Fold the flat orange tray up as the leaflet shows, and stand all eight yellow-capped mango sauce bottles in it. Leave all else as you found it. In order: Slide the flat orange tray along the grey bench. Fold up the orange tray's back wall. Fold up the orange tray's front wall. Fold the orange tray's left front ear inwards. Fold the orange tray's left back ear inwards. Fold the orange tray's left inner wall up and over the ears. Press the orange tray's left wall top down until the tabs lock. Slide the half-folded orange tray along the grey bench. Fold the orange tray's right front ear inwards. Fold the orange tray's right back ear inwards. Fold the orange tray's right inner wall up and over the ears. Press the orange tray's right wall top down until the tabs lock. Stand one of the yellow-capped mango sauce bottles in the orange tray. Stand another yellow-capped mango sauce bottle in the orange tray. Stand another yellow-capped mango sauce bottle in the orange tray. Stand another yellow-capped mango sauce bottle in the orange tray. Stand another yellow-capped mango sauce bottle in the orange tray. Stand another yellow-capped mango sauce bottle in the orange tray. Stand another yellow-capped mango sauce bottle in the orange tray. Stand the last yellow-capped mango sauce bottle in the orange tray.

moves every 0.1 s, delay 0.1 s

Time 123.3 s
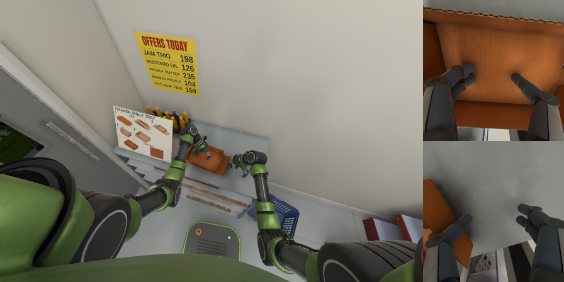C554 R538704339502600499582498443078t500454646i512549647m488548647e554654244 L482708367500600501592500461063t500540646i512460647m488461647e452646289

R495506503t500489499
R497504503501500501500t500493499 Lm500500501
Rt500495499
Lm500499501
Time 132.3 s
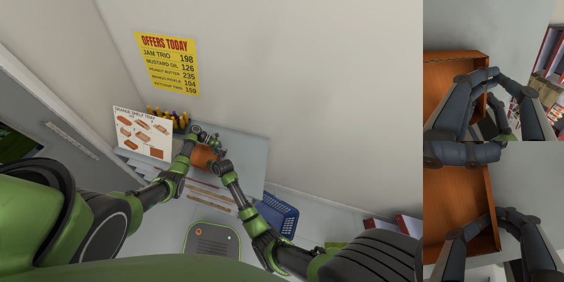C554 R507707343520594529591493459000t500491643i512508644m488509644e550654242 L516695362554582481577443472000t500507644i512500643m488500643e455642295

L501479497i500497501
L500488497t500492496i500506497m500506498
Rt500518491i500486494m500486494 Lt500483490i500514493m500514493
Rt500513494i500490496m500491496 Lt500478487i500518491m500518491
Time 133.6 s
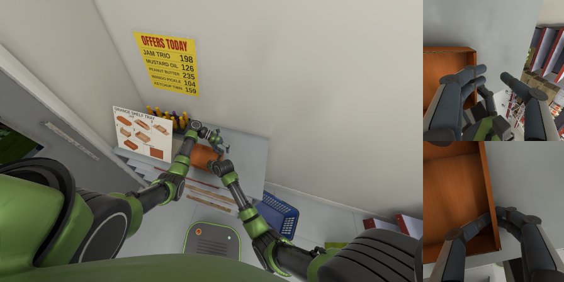C555 R507707342520594529591493459005t500489643i512510645m488511645e550654241 L517684362554582481578443472034t500526646i512474647m488474647e455643293

R500480499t500482501i500517501m500517501 L487494520502490508500i500496500
R500469499t500479502i500521502m500520502 L483496526503487511500t500501500
R501463499m500516501 L481496531503485513500
R501463498t500491501 L480496533503483514500i500501500m500501500
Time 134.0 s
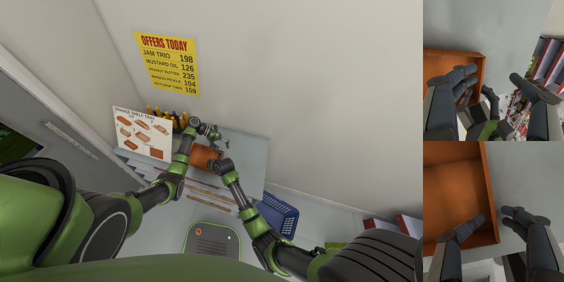C555 R507702342520594529591493459035t500473645i512525646m488526646e550654241 L513682369547587489585451481057t500537645i512463647m488464647e454643293

R504470494i500504500m500504500 L480496534502483514500
R507480487499500500500t500498500i500502500 L480496534501483514500t500499500
R514490477498500500500 L480495534501483515500
R520497466497500500500 L479496534500483515500
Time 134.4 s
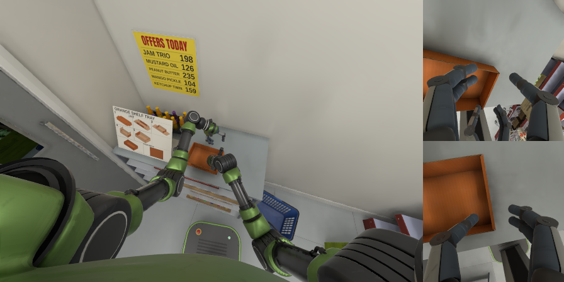C555 R509691340520594529591493459053t500465645i512534647m488534646e551654240 L506681381533594499594467498056t500537645i512464647m488464647e454641297

R527501457497500501500 L480496534499483515500
R531503450496500501500 L480496534499483514500
R533503446496500501500 L481495533498484514500
R534503445495500500500 L482496530498485513500
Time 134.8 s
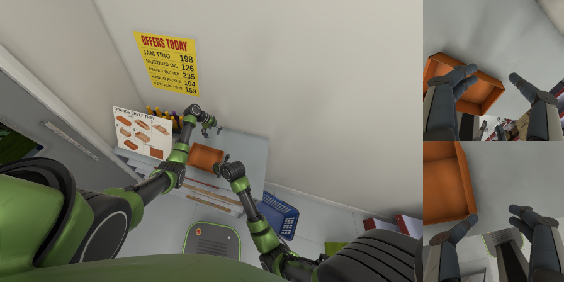C555 R517690327519595525591493459053t500464645i512534647m488534647e556654228 L498680393516599502597484518055t500536645i512464647m488464647e456636304

R534503444495500500500 L485496526498487511500
R534504445495500500500 L489498519498490508500
R534504444495500500500 L492498512499494505500
R534503444495500500500
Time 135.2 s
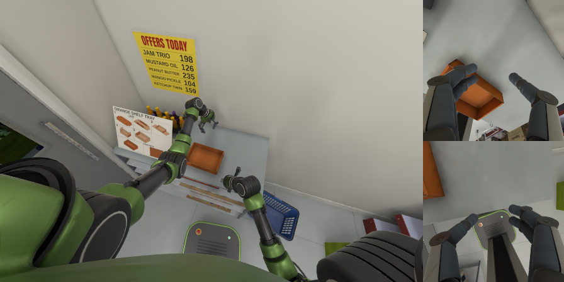C555 R529691308518596520591491460053t500464645i512534647m488534647e562651209 L492679403502600500594498534055t500536645i512464647m488464647e457629312

R533503446496500500500
R530503450496500500500
R525503458497500500500
R518502469497500500500
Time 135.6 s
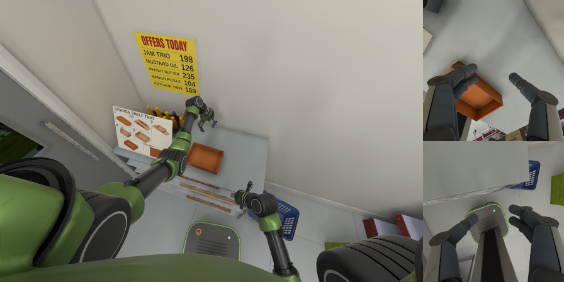C555 R541693289517597515591490461053t500464645i512534647m488534647e562643189 L490679405500600500593500536055t500536645i512464647m488464647e457628314

R512501480 L500500500
hold
hold
hold
